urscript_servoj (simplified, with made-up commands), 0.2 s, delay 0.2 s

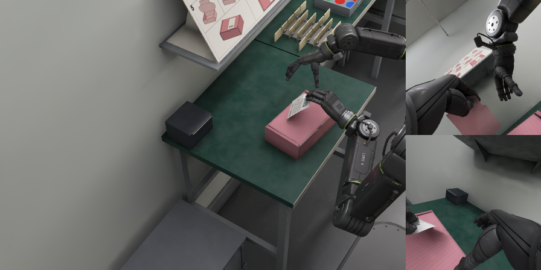R joints 28 34 -32 106 51 -60 26, 534 -103 929, -4 43 -90, 95 29 10, 81, tips 12 -11 103, 18 89 104, 3 90 105, -11 90 102, -23 87 86. L joints 14 17 -70 109 -81 -65 88, 454 -34 955, 91 -10 -41, -41 5 -91, 0, tips 6 -49 97, 19 -47 106, 5 -53 109, -10 -58 102, -23 -59 92. Torso joints 761. Base. Camera -74 1103 2234, 43 -49 -76, -80 -60 -8
right: servoj([0.4800, 0.6007, -0.5534, 1.8432, 0.8913, -1.0498, 0.4615])
right: rq_move(0)
right: set_thumb([0.012, -0.011, 0.103])
right: set_index([0.018, 0.089, 0.104])
right: set_middle([0.003, 0.090, 0.105])
right: set_ring([-0.011, 0.090, 0.102])
right: set_little([-0.023, 0.087, 0.086])
left: servoj([0.2525, 0.3050, -1.2164, 1.8974, -1.4207, -1.1298, 1.5424])
left: rq_move(255)
left: set_thumb([0.006, -0.049, 0.097])
left: set_index([0.019, -0.047, 0.106])
left: set_middle([0.005, -0.053, 0.109])
left: set_ring([-0.010, -0.058, 0.102])
left: set_little([-0.023, -0.059, 0.092])
set_torso([0.761])
set_base([0.000, 0.000, 0.0000])

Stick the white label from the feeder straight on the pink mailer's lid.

right: set_thumb([0.013, -0.011, 0.103])
right: set_index([0.018, 0.090, 0.104])
right: set_middle([0.004, 0.089, 0.105])
right: set_ring([-0.010, 0.090, 0.102])
right: set_little([-0.024, 0.088, 0.086])
left: servoj([0.2971, 0.3282, -1.2486, 1.8553, -1.4740, -1.0587, 1.6498])
left: set_thumb([0.012, -0.039, 0.099])
left: set_index([0.017, -0.037, 0.102])
left: set_middle([0.004, -0.044, 0.107])
left: set_ring([-0.010, -0.057, 0.102])
